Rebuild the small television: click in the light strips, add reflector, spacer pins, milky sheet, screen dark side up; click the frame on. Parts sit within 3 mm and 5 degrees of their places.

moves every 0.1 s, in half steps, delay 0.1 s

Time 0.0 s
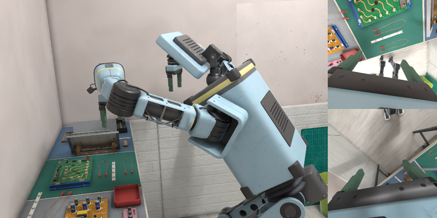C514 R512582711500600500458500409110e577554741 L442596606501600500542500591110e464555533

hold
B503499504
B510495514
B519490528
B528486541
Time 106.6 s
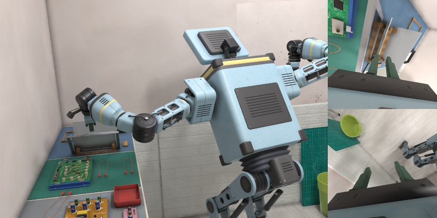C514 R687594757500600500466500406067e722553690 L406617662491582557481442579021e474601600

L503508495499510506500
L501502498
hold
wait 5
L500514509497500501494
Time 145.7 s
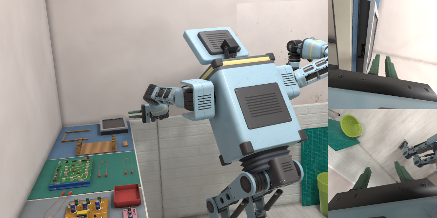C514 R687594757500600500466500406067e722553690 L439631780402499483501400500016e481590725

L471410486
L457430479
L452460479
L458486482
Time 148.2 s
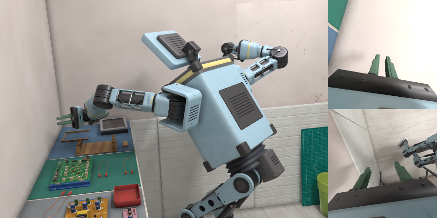C514 R596594787501600500516500401067e659553747 L360610676423499437500400500016e428575647

hold
hold
hold
hold
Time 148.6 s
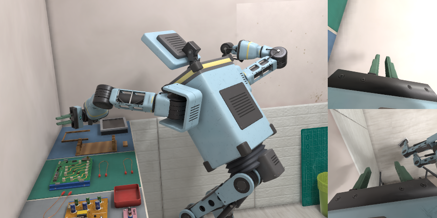C514 R596594787500600500516500401067e659553747 L360610675423499436501400501016e428575646

hold
hold
R480498515498498504500 L490504517506506496500
R458494529497494507496 L476510537515512492500
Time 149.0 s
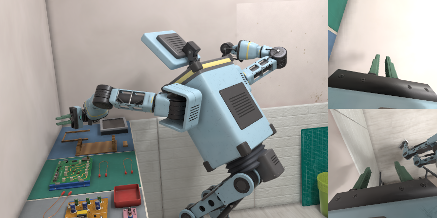C514 R595594788500600500517500401067e659553747 L360610675423500437500400500016e428575646

R444496529492486516500 L466518557522518486500
R440500520489480523493 L465522568528522482497
R433502515490474531500e490540557 L476522568529526481500
R424504510493472534494e490546557 L487524569528528478500
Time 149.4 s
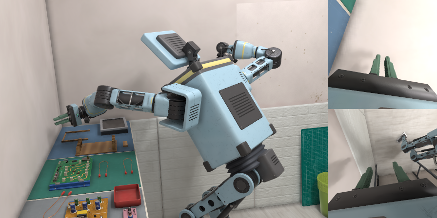C514 R582593793487599493529497404058e655555758 L353614688416519450488402483013e429576649

R418506510498474537500e487544551 L499524568528526478500
R414506508503476535494e484538548 L508526566529524476496
R408510507511474532500e478538551 L523528564527524475500
R402512506517474530494 L533528560525522474500
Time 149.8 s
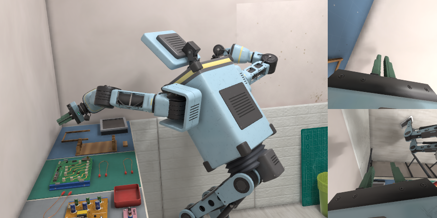C514 R564594795464592488547507412046e652564770 L354619703414543473467412467009e428576649

R400514505520476527500 L545530559525520472500
R398516505526476524495 L556528560525520470500
R402516506530476521500 L568528557524516467500
R404516507532476517495 L575530556523512466491
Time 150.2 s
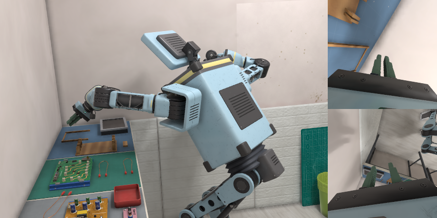C514 R542598797448586494560531426035e644572783 L365625716423564495443429458009e428576646

R404518507534476512500 L583530558521508466500
R401520508537476511495 L589530556520506463500e501506512
R404520507538476509500e398572556 L589528556521500461500
R410518503537476506495e405556541 L587524555520496463500
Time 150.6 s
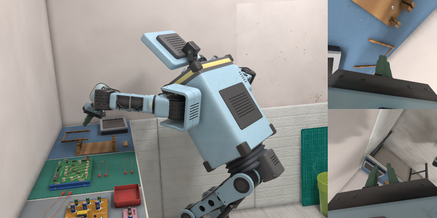C514 R520602799441580506568553449025e626587798 L384632728443582511425454452000e428578646

R410518503538474505500 L583524553520492463500
R405522504539474503496 L574520553519488465500
R407522504538474500500 L559518553517486468500
R412520502536476499495 L549512550516488472500
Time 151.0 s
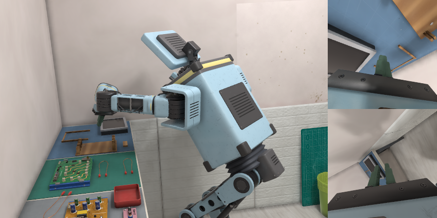C514 R500606800437576516574565481016e604599806 L401636740466592520420483442000e429582652

R411522502538474500500 L534508536513490477500
R408524503538472498500 L519504525509492486500
R409526501537472498500 L509504513505496494500
R413526501535474497496
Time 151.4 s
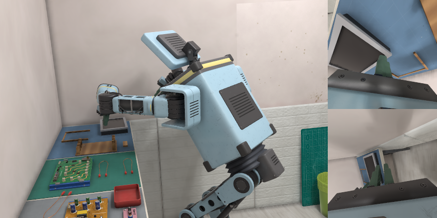C514 R480611800434572523575564514011e585605807 L408638747478594525424499436000e430585657

R412526502535474497500e434508490
R408528503535472497495e433504488
R409530501534472494500e434502486
R411530502532472493500e437502483
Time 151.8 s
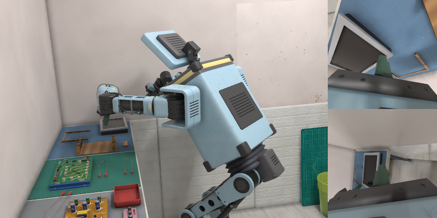C514 R460617800431568527571554546000e569607805 L408638748478594526424500435000e430585657

R412530502532472493500e434498480
R414532503532472493500
R414538503532472493500
R416538504531470490500
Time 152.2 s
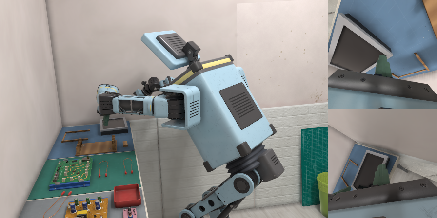C514 R440624800430565528561535571000e554607801 L408638747478594526424500435000e430585657

R423540508531470490500
R433538515528472491500
R447536514526474492500
R459532511521478492500
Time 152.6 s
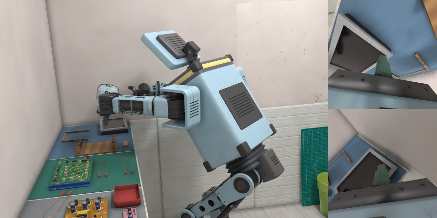C514 R424632802428564527545512589000e541606794 L408638747478594526424500435000e430585657

R473526509516484494500
R484516506511488496500
R494508504505494498500
hold
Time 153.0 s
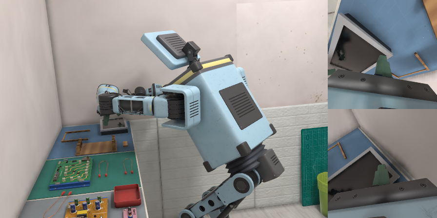C514 R418637803428564526534500594000e535606790 L408638748478594526424500436000e430585657

hold
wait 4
R500508509 L504512502
R500516518 L508522506
R499520520 L508526506
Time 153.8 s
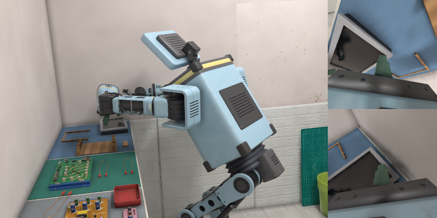C514 R418637804428564526534500594000e535606790 L408639748478594526424500435000e430586657

R499520517 L505524504
R500520509 L502524501
R500520504 L500520500
R501526503 L501524498
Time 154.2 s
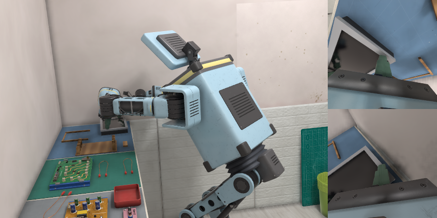C514 R418641807428564526534501594000e535607789 L409643749478594526424500435000e431588658

R500532500 L500528500
R500534500 L500524500
R501530503 L500520500
R502520505 L500510500
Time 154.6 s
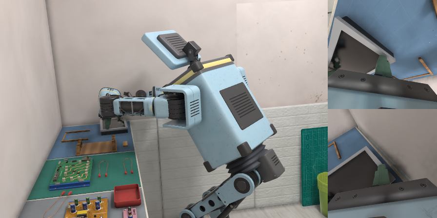C514 R418642807426562526534501594000e535608789 L409643749477593527424500435000e431589658

R503510504 L500502500
R501502503 L500496500
R500496500 L500490500
R500494500 L500490500
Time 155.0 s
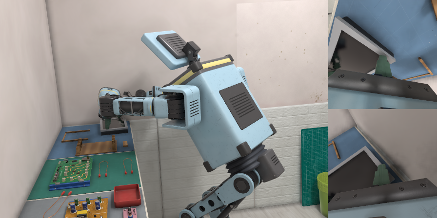C514 R418642808427564526534500594000e535608789 L410643749478594526424500435000e431588658

hold
hold
hold
R501480498500500500510 L500480500500500500510
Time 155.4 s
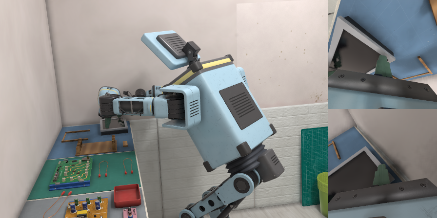C514 R418641808428564526534501594000e535607789 L410642748478594526424500436000e431588658

R505458498500500500521 L501458498500500500521
R512446497e510470516 L504442495
R519448493501500498522 L507438495500500500527
R522446491 L508436493
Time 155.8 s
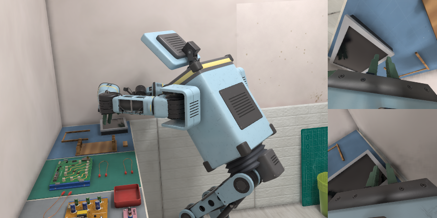C514 R419633807428564526534500594021e536604791 L410634748478594526424500436021e431584657

R524444492500500500527 L507434490500500500527
R524444492 L509434491
R521450492500500500513 L508442493500500500513
R516464494e505490507 L505456494e504472497
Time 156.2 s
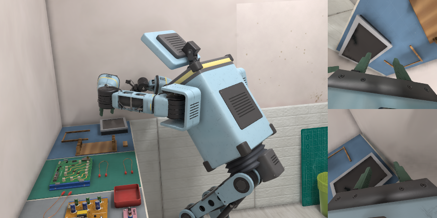C514 R425620805428564526534500594069e541597796 L412618746478594526424500436069e431575655

R510476498e505486507 L504472497
R505490498 L501486498
hold
hold
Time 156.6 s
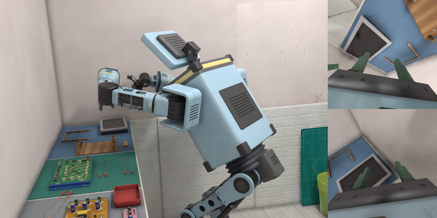C514 R427615804428564526534500594070e542596797 L412613745478594526423500436070e431573655

hold
hold
hold
hold
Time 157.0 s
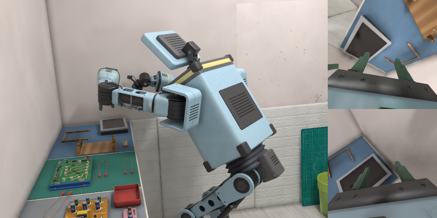C514 R427615804428564526534500594070e542596797 L412613745478594526424500436070e431573655

hold
hold
hold
hold
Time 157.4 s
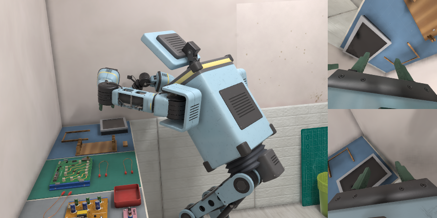C514 R427615804428564526534500594070e542596797 L412613745478594526424500436070e431573655

done
